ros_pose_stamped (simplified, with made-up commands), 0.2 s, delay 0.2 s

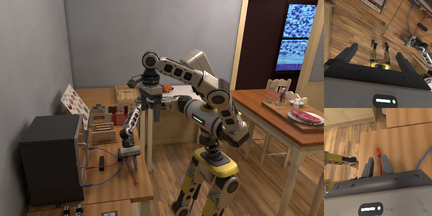R 446 -96 59, 8 70 -71, 99 -11 0, 26. L 461 144 491, 0 0 -100, 0 -100 0, 110. Base. Camera 825 921 858, -44 -82 -37, -89 46 3
right_pose: {position: {x: 0.4458, y: -0.0962, z: 0.0591}, orientation: {x: -0.689, y: -0.615, z: -0.286, w: 0.256}}
right_gripper: {position: 0.0255}
left_pose: {position: {x: 0.4613, y: 0.1442, z: 0.4914}, orientation: {x: 1.000, y: 0.001, z: 0.001, w: 0.000}}
left_gripper: {position: 0.1100}
base: {forward: 0.0000, left: 0.0000, turn_left: 0.000}

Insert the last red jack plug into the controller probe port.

right_pose: {position: {x: 0.4508, y: -0.0617, z: 0.0235}, orientation: {x: -0.695, y: -0.608, z: -0.288, w: 0.254}}
left_pose: {position: {x: 0.4614, y: 0.1443, z: 0.4913}, orientation: {x: 1.000, y: 0.001, z: 0.001, w: 0.000}}
